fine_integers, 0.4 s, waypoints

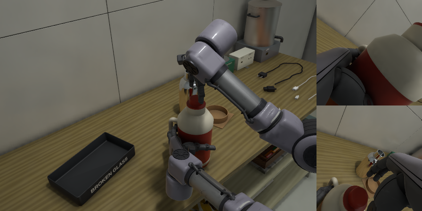R 670 -171 1063, 0 0 -100, 70 -71 0, 82, tips 15 -2 124, 25 95 126, 5 95 125, -11 40 66, -27 37 60. L 669 -168 885, -10 -98 -17, -99 10 0, 96, tips 15 29 115, 28 -121 114, 5 -122 115, -18 -122 112, -43 -116 93. Base. Camera 295 433 1484, 55 -62 -56, -76 -64 -4
66977,-17052,106322,29056,11916,-8,8203,1487,-201,12419,2487,9474,12564,500,9531,12528,-1133,4039,6608,-2700,3744,6005,66898,-16795,88465,12541,-13909,10526,9600,1497,2898,11483,2765,-12058,11427,500,-12155,11510,-1774,-12195,11196,-4281,-11574,9264,0,0,0

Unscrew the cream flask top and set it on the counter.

67256,-17051,105835,30840,5929,12,8216,1501,-215,12397,2496,9468,12564,500,9572,12527,-1125,4049,6608,-2707,3673,5951,66902,-16799,88463,12539,-13910,10525,9600,1500,2889,11487,2772,-12027,11418,500,-12172,11505,-1795,-12190,11202,-4248,-11567,9275,11,-8,0
